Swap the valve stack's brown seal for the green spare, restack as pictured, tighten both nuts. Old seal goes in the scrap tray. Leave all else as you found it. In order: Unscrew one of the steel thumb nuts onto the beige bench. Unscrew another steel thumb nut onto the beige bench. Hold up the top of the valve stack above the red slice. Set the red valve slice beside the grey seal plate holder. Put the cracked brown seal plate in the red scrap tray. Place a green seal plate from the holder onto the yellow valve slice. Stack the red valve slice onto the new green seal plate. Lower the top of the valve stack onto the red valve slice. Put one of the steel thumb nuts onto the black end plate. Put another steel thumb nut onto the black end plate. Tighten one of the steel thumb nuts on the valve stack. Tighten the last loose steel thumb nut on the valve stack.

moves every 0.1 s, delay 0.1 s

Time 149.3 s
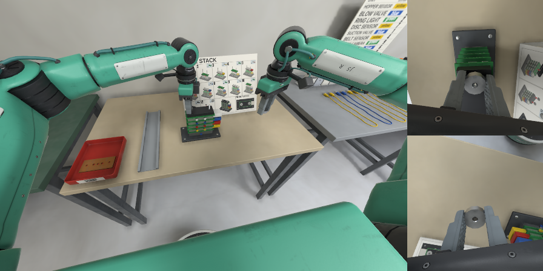C547 R556579355500600500419500442026e637542310 L485588369499600500513500599026e409536316

L503499498499557499500
L503499498499558500500e503507502
L503499497499558500500
L503499497499558500500e503506502
L502499497499558500500
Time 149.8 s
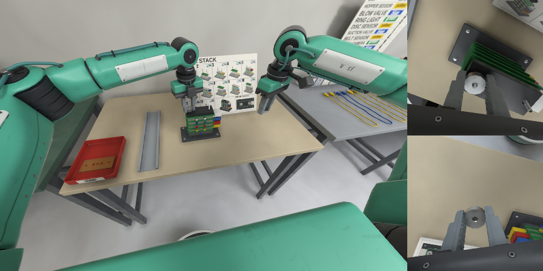C547 R556579355500600500419500442026e637542310 L485587370500600501593500537026e409539316

L502499497499558500500
L502499497499558500500e504505502
L501499497499545500500
L501499497500522500500
hold
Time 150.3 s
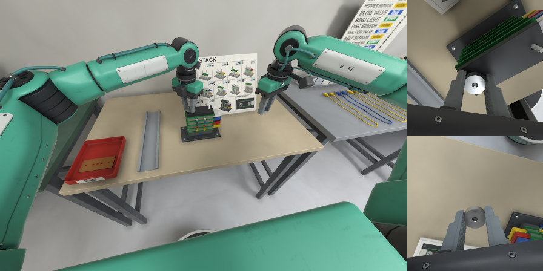C547 R556579354500600500419500442026e637542310 L485587370500600500582500443026e409541317

hold
L501499497500500500513
hold
hold
hold
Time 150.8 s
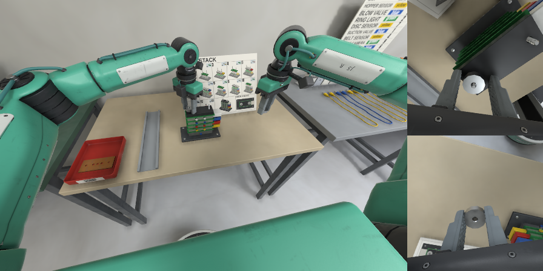C547 R556579355500600500419500442026e636542310 L485587369500600500578500438039e409542317

L499499499500495500500
L499499499500475500500
L499499499500453500500e502496500
L499499499500442500500
L499499499500440500500e502496500
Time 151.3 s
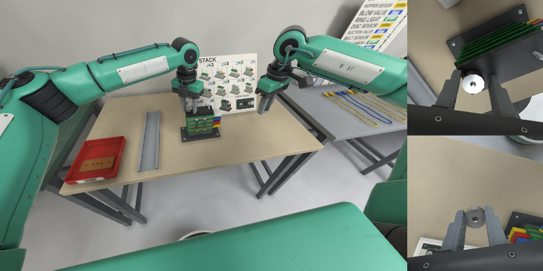C547 R556579355500600500419500442026e636542310 L485588369500600500595500469039e409541317

L499500499500439500500
L499499499500439500500e503494500
L499499498500439500500
L499498498501440500500e502495500
L499499499501440500500e501494499
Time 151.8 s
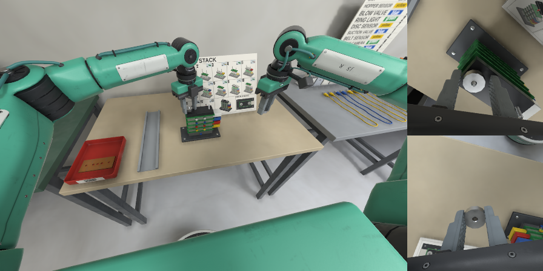C547 R556579355500600500419500442026e636542310 L485588369500600499569501572039e409538316

L499499499500439500500
L500499499500439500500e503493499
L500499499500439500500
L499499498500439500500e501492498
L499500498500440500500
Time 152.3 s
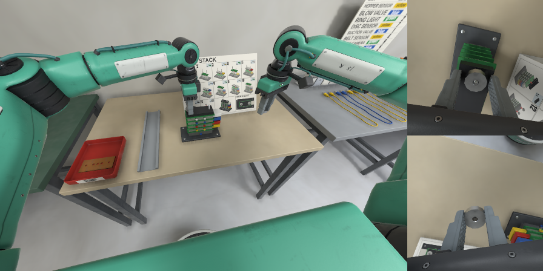C547 R556579355500600500419500442026e636542310 L485587369500600500465500594039e410534316

L499499499501440500500e503492499
L499499499500439500500
L499499499500439500500e503491498
L499499499500439500500
L499499499501440500500e504490498
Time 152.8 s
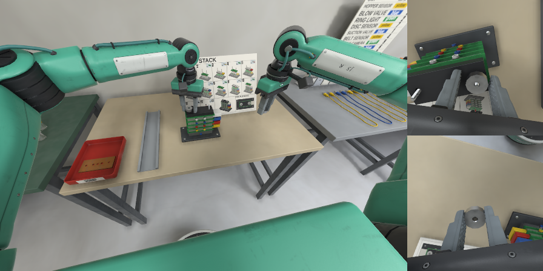C547 R556579355500600500419500442026e636542310 L485588369500600500400500510039e410529315

L499499499501440500500
L499499499501439500500e504490498
L499499498500440499500
L499499498500441499500e505488497
L499499499500444500500
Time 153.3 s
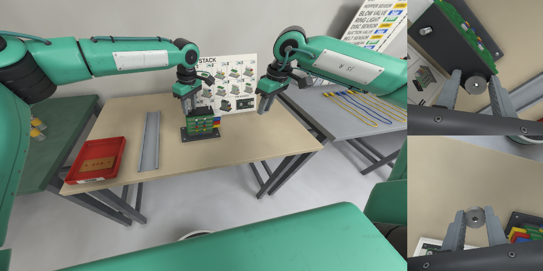C547 R556579355500600500419500442026e636542310 L485588369500600500447500415039e412524313

L499499499501458500500
L499499499501473500461
L499499499500487500500
hold
hold
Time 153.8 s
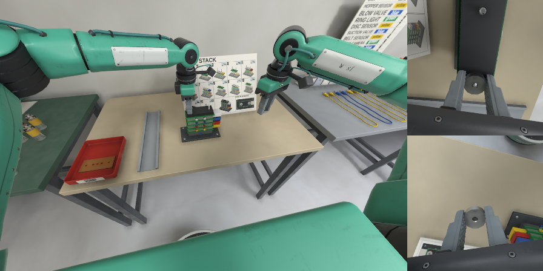C547 R556579355500600500419500442026e636542310 L485588369500600500512500401026e413520312

L499499498500504500500
L499499498500523500500e500505502
L499499498500545500500
L500499498500556500500e498514505
L500499499499556500500
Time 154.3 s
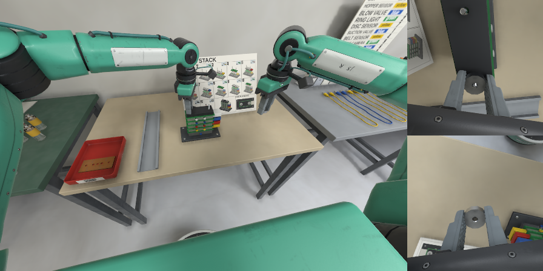C547 R556579355500600500419500442026e636542310 L485588369500600500478500402026e412521312

L500499499499557500500e500513505
L500499499500558500500
L500499499500557500500e500512504
L500499500500557500500
L501499500500557500500e502511504
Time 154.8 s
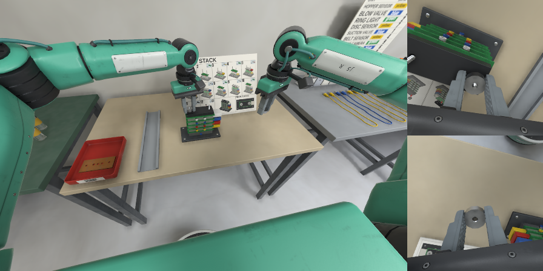C547 R556579355500600500419500442026e637542310 L485588369500600500405500470026e410528314

L501498500500557500500
L501498500500558500500e503509504
L502498500500558500500
L502498500500557500500
L502498499500558500500e501508502
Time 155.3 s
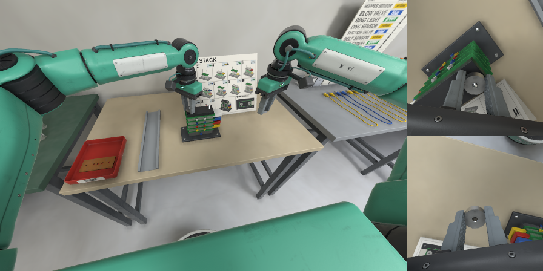C547 R556579355500600500419500442026e637542310 L485588369500600500427500568026e410533315

L503498499500558499500
L503498499500558499500e502507502
L503498499500558500500
L503498498500558500500
L503498498499558500500e502508502
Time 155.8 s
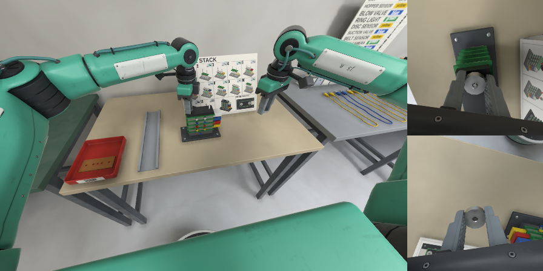C547 R557579355500600500419500442026e637542310 L485588369499600500523500597026e409536316

L503498498499557500500
L503498497499558500500e503505502
L503498497499559500500
L502498497499559500500
L502498497499558500500e504505502
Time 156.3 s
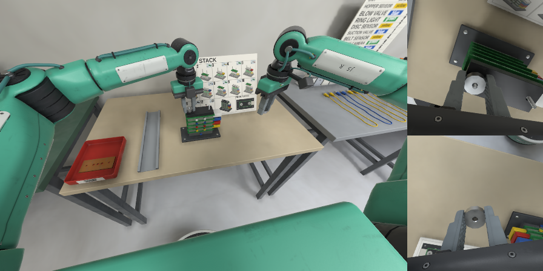C547 R556579354500600500419500442026e637542310 L485588370500600500596500528026e409540316

L502498497499559500500
L502498497500555500500
L501498497500536500500
hold
hold
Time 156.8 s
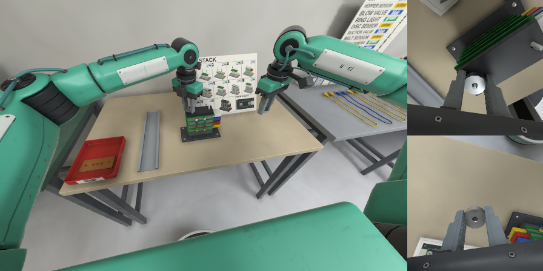C547 R556579354500600500419500442026e637542310 L485588369500600500581500442026e409543317

hold
L501498497500502500513
hold
hold
hold
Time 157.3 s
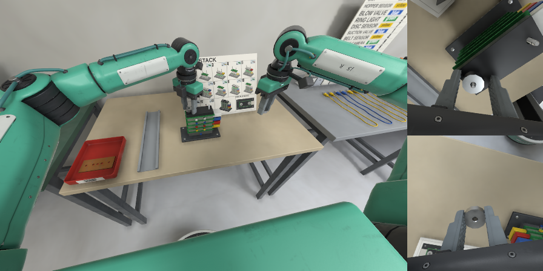C547 R556579355500600500419500442026e636542310 L485588369500600500579500439039e409543317

L499500500500489500500e502497500
L499499499500468500500
L499498499500453500500e502496500
L499499499500447499500
L499499499501447500500e502496500
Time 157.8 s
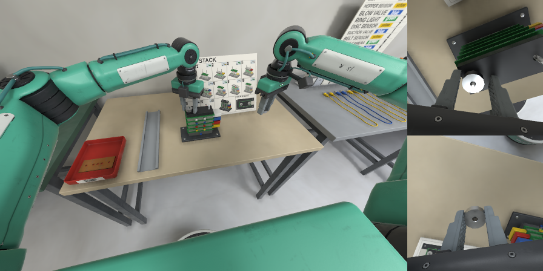C547 R556579355500600500419500442026e636542310 L485588369499600500597500475039e409541317

L499499498500447500500
L500498498500450500500e501495499
L499499499500455500500
L499499499500465500500
L499499499500477500500
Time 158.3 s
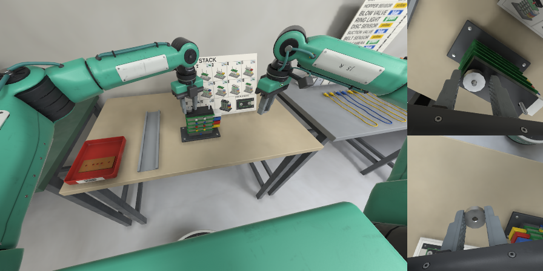C547 R556579355500600500419500442026e636542310 L485588369500600500578500562039e409539317

L499499499500487500461
hold
hold
hold
L500499499501512500500e501499500
